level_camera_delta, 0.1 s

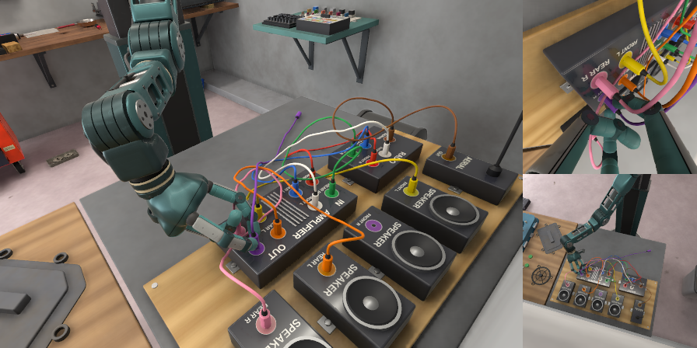R -48 359 302, 79 60 -14, 60 -80 -7, 21, tips 0 30 107, 12 7 150, -11 7 151. Base. Camera 436, -5 61 79, 100 8 0

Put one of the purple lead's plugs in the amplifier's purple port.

R501512501501500501485t500499500i484491490m516490490 B500500500
